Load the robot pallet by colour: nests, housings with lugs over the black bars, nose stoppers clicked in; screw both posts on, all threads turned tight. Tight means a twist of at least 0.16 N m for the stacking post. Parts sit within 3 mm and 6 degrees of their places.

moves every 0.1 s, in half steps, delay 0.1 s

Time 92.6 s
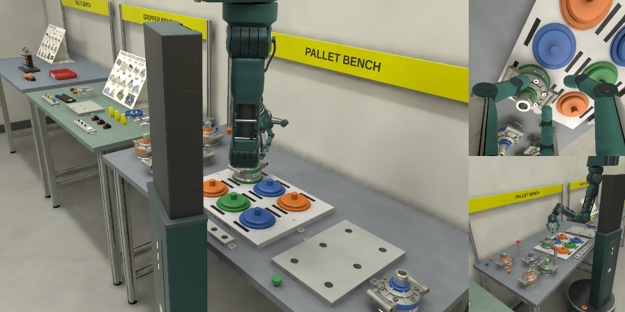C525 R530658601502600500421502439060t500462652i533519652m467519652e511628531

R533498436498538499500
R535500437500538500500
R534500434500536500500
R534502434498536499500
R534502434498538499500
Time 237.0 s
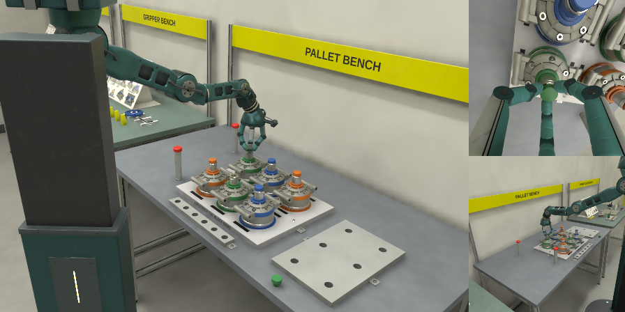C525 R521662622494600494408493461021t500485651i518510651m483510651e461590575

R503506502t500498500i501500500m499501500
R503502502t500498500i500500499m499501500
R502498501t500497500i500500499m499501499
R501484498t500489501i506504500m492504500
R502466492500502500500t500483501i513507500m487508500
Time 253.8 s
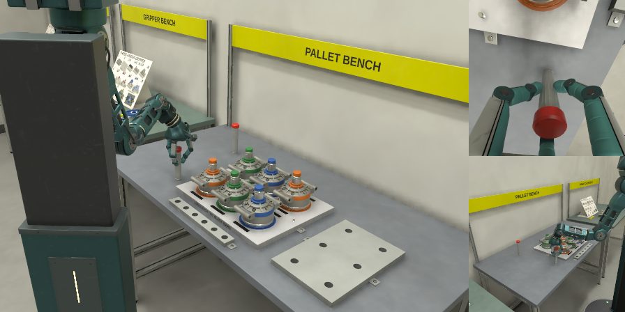C525 R452677623500600500405500469020t500484652i518510652m484509652e416628555

hold
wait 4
R498488499
R498476499
R500460500
R502448501500498500500
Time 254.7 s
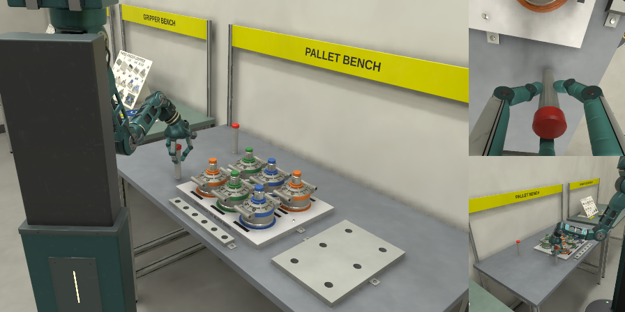C525 R451674623500600500405500469020t500484652i518510652m484509652e416628555

R513450501500496500500t500518490i477488486m522488486
R528458500500492500500t500520489i474486484m525487484
R552472502500486500500t500522487i472485481m527486481
R578482505500480500500i472485482m527486482
R597492504500476500500i472485482m527486482
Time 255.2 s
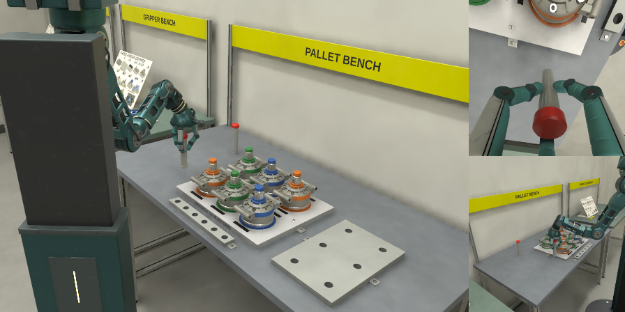C525 R462663623500600500409500459019t500485651i517510652m484509651e422626559

R605498504500474500500t500522488i472485482m527486482
R598504505500474500500i472486482m527486482
R585506504501478498500i472486482m527486482
R565510502501482498500i471486482m527486482
R545512502501486498500i471486482m527486482
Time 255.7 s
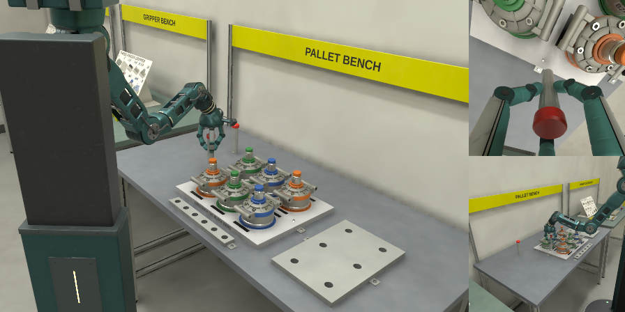C525 R487664624500600499420499440019t500485652i517510652m484509651e435620562

R524514502i471486482m527486482
R509514500i471486482m527486482
Ri471486482m527487482
Ri471486481m527487482
R498498499i471486481m528487482
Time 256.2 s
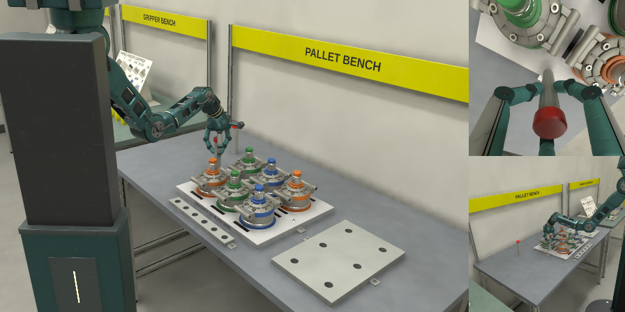C525 R490667625500600500421500438019t500485652i517510652m484509651e436620562

Ri471486481m528487482
Ri471487481m528487482
Ri471487481m528487482
R500500500i471487481m528487482
R501504498i471487481m528487482
R502506497i471487481m528487482
R499506497t500522487i471487481m528487482
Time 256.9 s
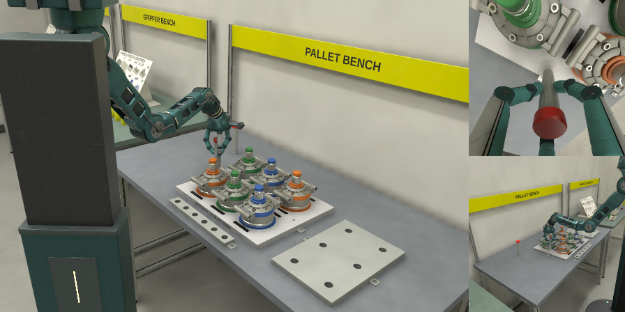C525 R490668624500600500421500438019t500485652i517510652m484509651e436620562

R500508500i471487481m528488482
R500510500i471487481m528488482
R500510500i471487481m528488482
R498510499i470487481m528488482
R498508499i470488481m528488482
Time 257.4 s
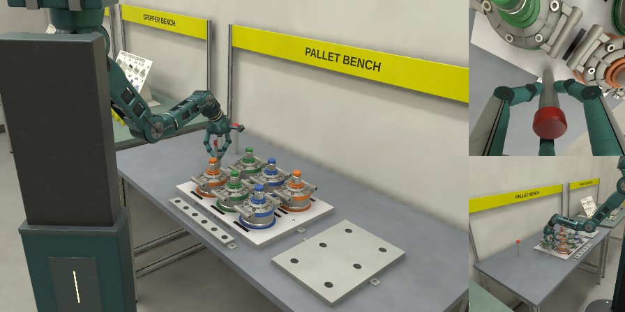C525 R490671624500600500421500438019t500485652i517510652m484509651e436620562

Ri470488481m528488482
R500498500i470488481m528488482
Ri470488481m528488482
Ri470488481m528488482
Ri470488481m528488482
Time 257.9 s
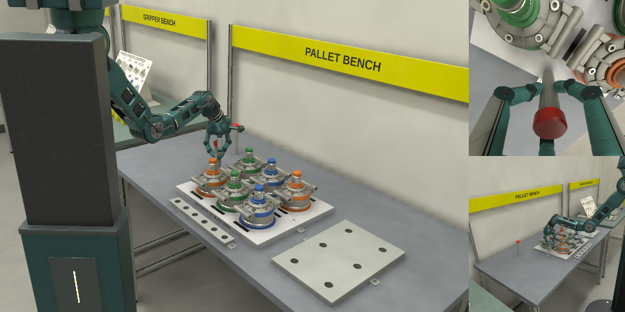C525 R490671624500600500421500438019t500485651i517510651m484509651e436620562

Ri470488481m528488482
Ri470488481m528488482
R499498497500512500500t500520489i472490484m526490485
R497498496500536500500t500519490i474490485m524491486
R496500495500562500500t500518490i475491486m523491487
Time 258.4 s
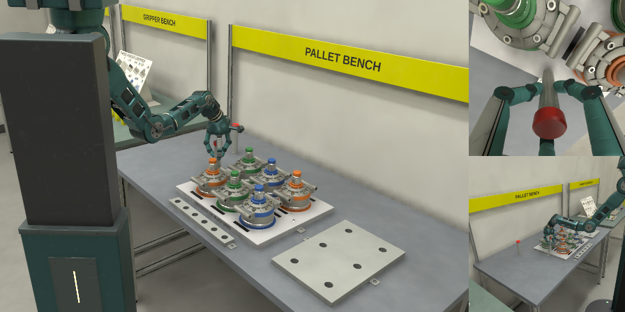C525 R490671624500600500415500448019t500485652i517510652m484509651e436620562

R496500495500584500500t500518491i475492487m523492488
R495500497500596500500t500517491i476492487m523492488
R495500497499602502500i476492487m523492487
R494500499499602502500i476492487m523492487
R494500499500602500500i476492487m523492487
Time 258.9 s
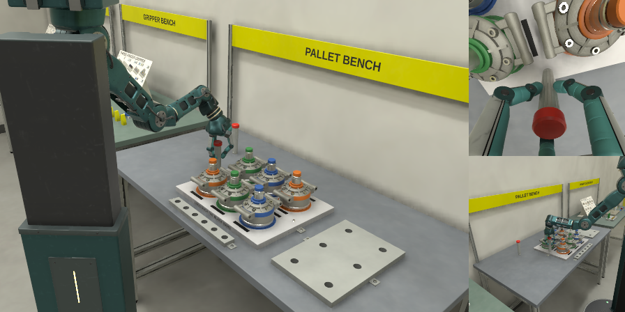C525 R491671624500600501405500531019t500484652i517510652m484509652e438611573

R494500499500594500500i476493487m522492488
R495500502497580501500i476493488m522492488
R495498502499558502500i476493488m522492488
R495498502499528502500t500516492i476493488m522492488
Ri476493488m522492488
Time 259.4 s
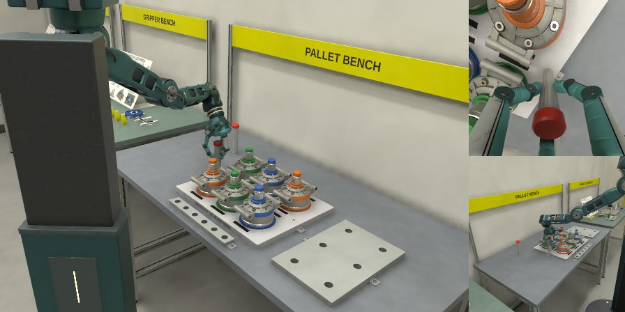C525 R490671623501600500441500580019t500484652i517510652m484509652e445596584

Ri476493488m522492488
Ri476493488m522493488
R494500503t500509496i486496494m513496494
R491500504502496501500t500501500i499500500m501499500
R491502504504482505500t500499500i501500500m499500500
